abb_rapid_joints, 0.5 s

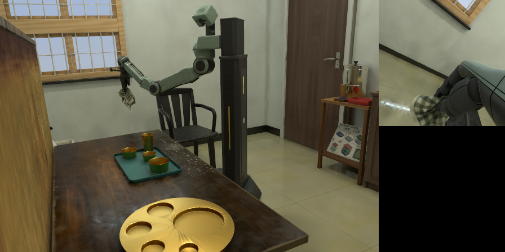R joints 3 63 69 -30 -106 39, 820 -126 895, 0 0 -100, 54 -84 0, 0, tips 16 45 149, 29 58 149, 9 64 150, -14 52 68. Torso joints 364. Base. Camera -608 1824 1185, 40 -88 -25, -92 -40 -5
MoveAbsJ [2.9,62.6,69.3,-30.4,-105.8,38.9], vmax, fine, tool0;
g_MoveTo 0.0;
Set_thumb [15.8,44.9,149.0];
Set_index [29.3,57.8,149.5];
Set_middle [8.9,64.1,150.4];
Set_ring [-14.1,51.9,67.6];
Set_torso [363.6];
Set_base [0.0,0.0,0.0];

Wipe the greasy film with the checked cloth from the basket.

MoveAbsJ [1.7,61.2,72.4,-30.1,-106.3,37.4], vmax, fine, tool0;
Set_thumb [23.9,83.2,131.7];
Set_index [25.4,41.1,141.8];
Set_middle [6.2,45.5,140.1];
Set_ring [-14.1,52.0,67.6];
Set_base [-0.2,0.0,0.0];
